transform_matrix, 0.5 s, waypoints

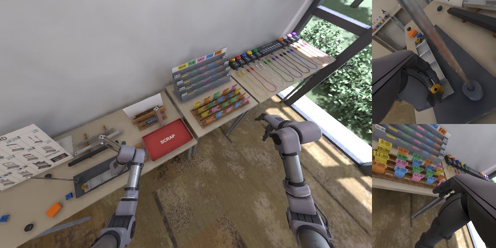R 501 -400 286, 0 0 -100, 100 0 0, 96, tips 15 -12 123, 26 105 124, 5 106 125, -16 106 122, -40 102 103. L 348 409 48, 1 0 -100, 49 -87 1, 18, tips 15 -31 123, 22 -64 124, 5 -65 125, -11 -40 64, -27 -37 57. Base. Head 0 63. Camera 223 0 885, 45 0 -89, 0 -100 0
right matrix: 0.000 1.000 0.001 0.501 1.000 0.000 -0.001 -0.400 -0.001 0.001 -1.000 0.286; gripper: 0.096; thumb: 0.015 -0.012 0.123; index: 0.026 0.105 0.124; middle: 0.005 0.106 0.125; ring: -0.016 0.106 0.122; little: -0.040 0.102 0.103
left matrix: 0.873 0.488 0.011 0.348 0.488 -0.873 -0.003 0.409 0.008 0.008 -1.000 0.048; gripper: 0.018; thumb: 0.015 -0.031 0.123; index: 0.022 -0.064 0.124; middle: 0.005 -0.065 0.125; ring: -0.011 -0.040 0.064; little: -0.027 -0.037 0.057
base: 0.000 0.000 0.000
head: 0.000 1.100

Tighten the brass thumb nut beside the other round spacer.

right matrix: 0.000 1.000 0.000 0.500 1.000 0.000 0.000 -0.400 0.000 0.000 -1.000 0.286
left matrix: 0.993 0.117 0.003 0.346 0.117 -0.993 -0.004 0.409 0.003 0.005 -1.000 0.048; gripper: 0.002; thumb: 0.016 -0.043 0.120; index: 0.022 -0.059 0.123; middle: 0.005 -0.057 0.122; ring: -0.011 -0.041 0.058; little: -0.027 -0.037 0.054
